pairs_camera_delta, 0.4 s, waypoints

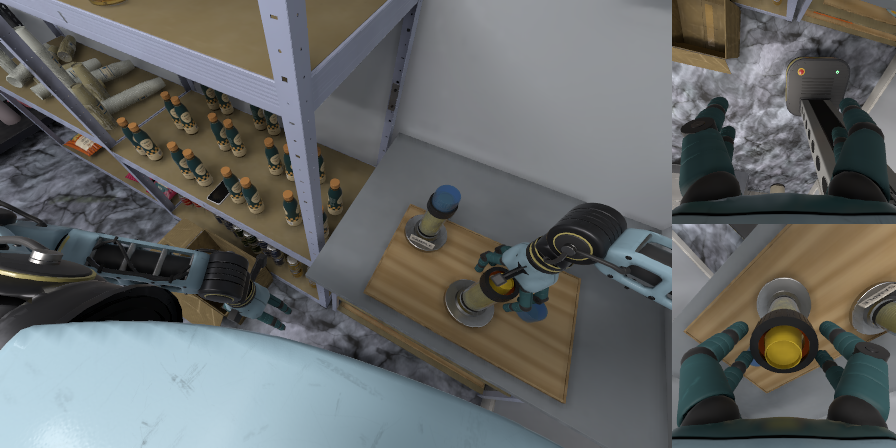R 346 124 567, 0 50 86, -39 -80 46, 73, tips 19 -45 131, 19 45 131, -19 45 131, -19 -44 131. L -181 199 631, 0 51 86, 95 27 -16, 112, tips 19 66 131, 19 -66 131, -19 -66 131, -19 66 131. Base. Camera 727, 0 -50 -86

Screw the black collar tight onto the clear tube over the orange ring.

R: position x=-1 y=+0 z=+0 rotation rx=-0.1 ry=+0.5 rz=+0.9 grip=-21 thumb thumb_x=+0 thumb_y=+12 thumb_z=+0 index index_x=+0 index_y=-12 index_z=+0 middle middle_x=+0 middle_y=-11 middle_z=+0 ring ring_x=+0 ring_y=+12 ring_z=+0 | L: position x=+0 y=+0 z=+0 | base forward=+0 left=+0 turn_left=+0.0
